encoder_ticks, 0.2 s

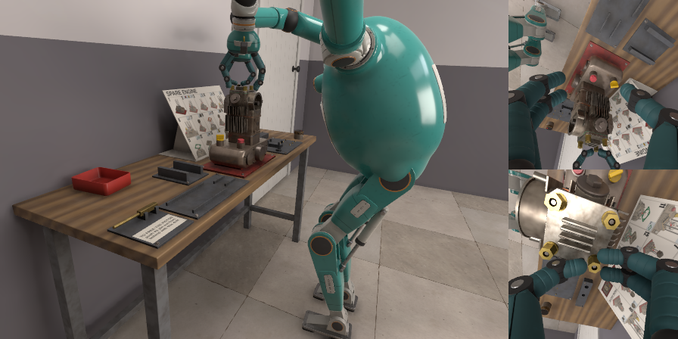R joints 131 28 -88 81 111 -83 58, 463 85 975, 0 0 -100, 94 35 0, 11, tips 0 -15 130, 12 12 129, -12 15 131. L joints 93 125 -61 136 123 -72 -121, 327 326 1002, 11 -24 -97, 91 42 0, 63, tips 0 41 145, 12 -39 147, -12 -39 147. Torso joints 418. Base. Camera -89 1158 1063, 38 -86 -33, -91 -42 4
3534,2366,1051,2973,3316,1103,2713,11,0,-15,130,12,12,129,-12,15,131,3111,3467,1353,3590,3444,1230,677,63,0,41,145,12,-39,147,-12,-39,147,418,0,0,2048

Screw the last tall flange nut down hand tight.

3518,2372,1081,2984,3294,1082,2382,11,0,-15,130,12,13,131,-12,14,131,3113,3468,1355,3590,3446,1228,676,63,0,41,145,12,-40,147,-12,-39,147,417,0,0,2048
